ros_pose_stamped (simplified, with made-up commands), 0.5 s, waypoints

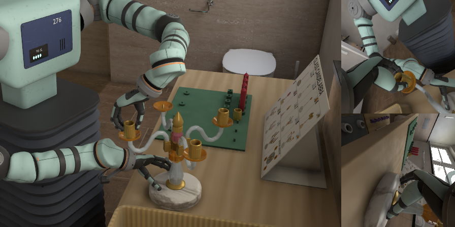R 468 35 36, 80 14 -59, -12 99 8, 80, tips 2 -6 103, 13 89 104, 3 85 105. L 423 -63 246, 1 1 -100, 85 53 1, 21, tips 14 -22 105, 21 -55 105, 6 -56 106. Base. Camera 1036 -834 818, -47 74 -48, 84 55 2
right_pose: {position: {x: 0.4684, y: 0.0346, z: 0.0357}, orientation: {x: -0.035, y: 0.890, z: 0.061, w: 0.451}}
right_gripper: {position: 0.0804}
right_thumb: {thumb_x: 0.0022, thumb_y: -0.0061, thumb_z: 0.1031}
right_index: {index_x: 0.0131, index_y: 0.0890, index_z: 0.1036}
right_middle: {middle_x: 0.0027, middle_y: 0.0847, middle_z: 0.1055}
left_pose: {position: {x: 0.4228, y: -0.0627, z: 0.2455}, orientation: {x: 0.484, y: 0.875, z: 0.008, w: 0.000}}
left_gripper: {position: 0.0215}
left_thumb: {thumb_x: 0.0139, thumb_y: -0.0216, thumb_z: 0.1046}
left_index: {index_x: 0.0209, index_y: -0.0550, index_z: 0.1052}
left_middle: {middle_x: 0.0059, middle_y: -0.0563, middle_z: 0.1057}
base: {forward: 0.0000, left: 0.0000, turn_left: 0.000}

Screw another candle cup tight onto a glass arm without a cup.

right_pose: {position: {x: 0.4693, y: 0.0331, z: 0.0292}, orientation: {x: -0.035, y: 0.892, z: 0.057, w: 0.447}}
right_gripper: {position: 0.0784}
right_thumb: {thumb_x: 0.0125, thumb_y: -0.0062, thumb_z: 0.1045}
right_index: {index_x: 0.0178, index_y: 0.0855, index_z: 0.1051}
right_middle: {middle_x: 0.0031, middle_y: 0.0844, middle_z: 0.1054}
left_pose: {position: {x: 0.4234, y: -0.0628, z: 0.2450}, orientation: {x: 0.484, y: 0.875, z: 0.008, w: -0.001}}
left_gripper: {position: 0.0272}
left_thumb: {thumb_x: 0.0140, thumb_y: -0.0181, thumb_z: 0.1046}
left_index: {index_x: 0.0208, index_y: -0.0582, index_z: 0.1053}
left_middle: {middle_x: 0.0056, middle_y: -0.0594, middle_z: 0.1060}
base: {forward: 0.0001, left: -0.0001, turn_left: 0.000}
